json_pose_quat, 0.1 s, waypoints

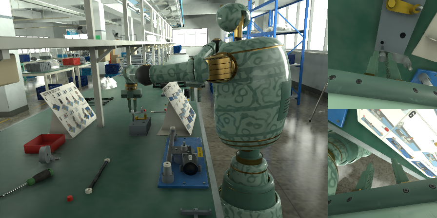R 347 -98 179, 0 2 -100, 96 -27 -1, 41. L 620 145 142, 1 1 -100, -87 -49 -1, 17. Base. Camera -345 1198 500, 56 -79 -25, -82 -57 -4
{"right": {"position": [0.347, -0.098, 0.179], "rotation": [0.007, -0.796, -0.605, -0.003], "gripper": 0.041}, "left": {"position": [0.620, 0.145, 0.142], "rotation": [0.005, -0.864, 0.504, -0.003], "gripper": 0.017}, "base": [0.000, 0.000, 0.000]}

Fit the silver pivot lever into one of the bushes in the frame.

{"right": {"position": [0.346, -0.097, 0.180], "rotation": [0.008, -0.796, -0.606, -0.003]}, "left": {"position": [0.580, 0.174, 0.152], "rotation": [0.002, -0.866, 0.500, 0.001], "gripper": 0.000}}
